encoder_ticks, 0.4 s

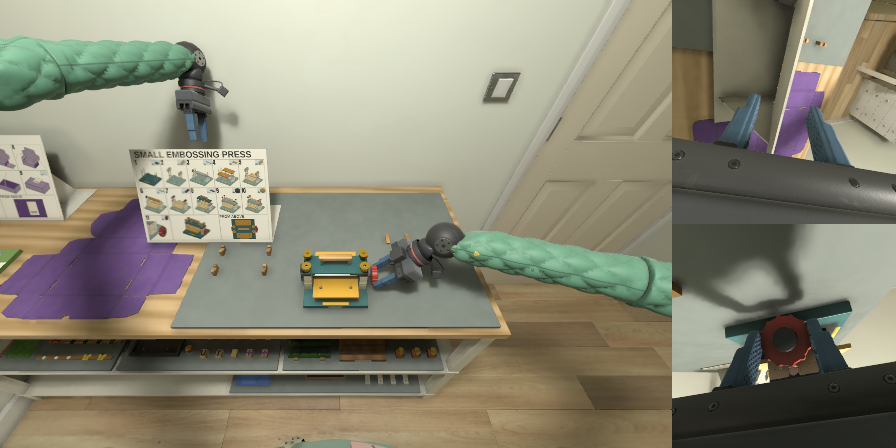R joints 53 61 -80 125 -92 44 143, 561 -120 54, 0 70 -71, -100 0 0, 49. L joints 105 39 -117 63 119 -108 -69, 888 414 305, -50 0 -87, -87 1 50, 50. Torso joints 713. Base. Camera 146 -3 674, 71 0 -71, 0 -100 0
2657,2738,1140,3475,997,2543,3673,49,3245,2486,722,2763,3398,815,1258,50,713,0,0,2048

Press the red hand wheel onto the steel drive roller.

2654,2741,1142,3475,1002,2540,3667,36,3245,2486,722,2763,3398,815,1258,50,713,0,0,2049
